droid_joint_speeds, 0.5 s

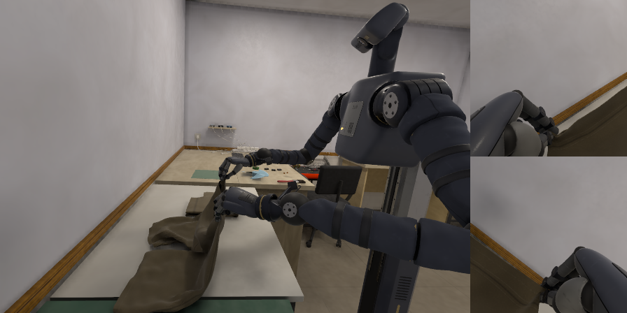R joints 16 36 -39 109 8 -28 36, 564 -97 248, 50 33 -80, 74 33 59, 0, tips 13 44 124, 21 53 126, 3 50 125, -12 47 122, -27 49 110. L joints -8 49 -17 115 28 -12 32, 508 219 248, 49 -44 -75, -79 13 -59, 0, tips 11 -51 120, 21 -55 126, 4 -58 128, -13 -47 122, -28 -49 109. Torso joints 877. Base. Camera 430 800 532, 10 -98 -20, -99 -11 6

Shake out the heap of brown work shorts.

[-0.41, -0.03, 0.12, 0.05, -0.25, 0.12, 0.02, 1.00, 0.000, 0.000, 0.000, 0.000, 0.000, 0.000, 0.000, 0.000, 0.000, 0.000, 0.000, 0.000, 0.000, 0.000, 0.000, -0.37, -0.19, 0.08, 0.00, -0.18, 0.11, -0.09, 1.00, 0.000, 0.000, 0.000, 0.000, 0.000, 0.000, 0.000, 0.000, 0.000, 0.000, 0.000, 0.000, 0.000, 0.000, 0.000, 0.000, 0.000, 0.000, 0.000]
